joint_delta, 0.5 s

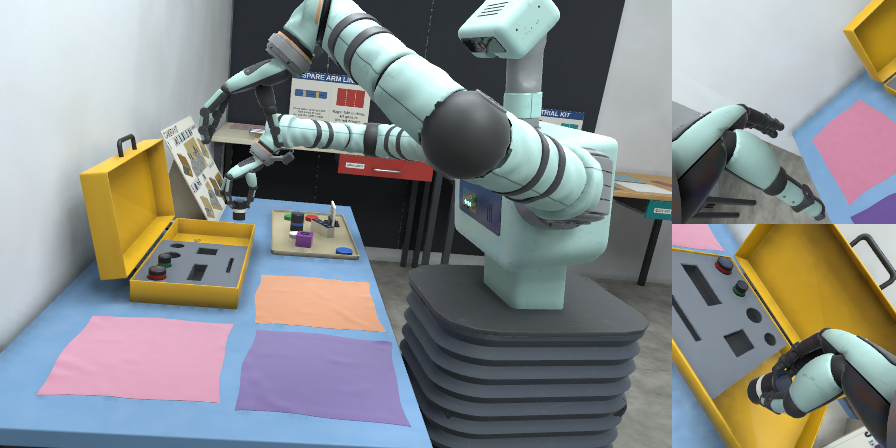R joints 41 79 -28 105 89 -72 46, 538 -360 141, -1 1 -100, 99 16 -1, 22, tips 13 19 104, 18 54 105, 3 54 105. L joints 100 60 -52 99 113 -118 98, 549 153 372, 0 0 -100, -100 0 0, 81, tips 13 10 103, 18 -89 104, 3 -90 105. Torso joints 222. Base. Camera 566 955 488, -19 -94 -28, -98 17 11

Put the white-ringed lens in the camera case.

R675321426273441441471485t501521494i499489496m500492497 L500501500501501500501500 B500500500
